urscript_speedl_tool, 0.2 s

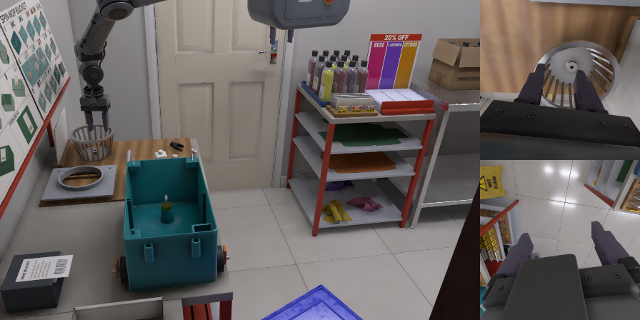R 218 453 2055, 0 100 0, 86 0 51, 94. L -502 658 1425, 0 100 0, -100 0 -5, 46. Base. Camera 795, 2 48 88, 100 -4 0

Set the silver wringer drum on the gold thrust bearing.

speedl(in_tool([0.000, 0.000, 0.000, 0.00, 0.00, 0.00]), a=5) # right
rq_move(0) # right
speedl(in_tool([-0.098, 0.113, 0.030, 0.00, 0.00, -0.44]), a=5) # left
rq_move(131) # left
set_base([0.000, 0.000, 0.00])
